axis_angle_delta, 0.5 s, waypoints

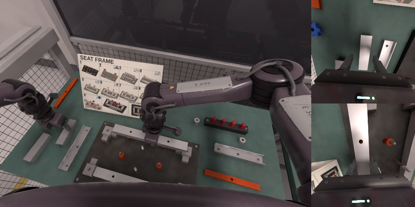R 370 22 77, 0 0 -100, -98 22 0, 36. L 418 470 43, 0 0 -100, -15 -99 0, 60. Base. Head 3 56. Camera 128 8 711, 56 2 -83, 4 -100 0

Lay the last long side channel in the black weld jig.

right position: 0.0 1.6 -0.8; rotation: 0.11 -0.54 0.84 0.2; gripper: 0.0
left position: 0.0 -0.1 0.0; rotation: 0.41 -0.88 0.24 0.1
base: 0.0 0.0 0.0
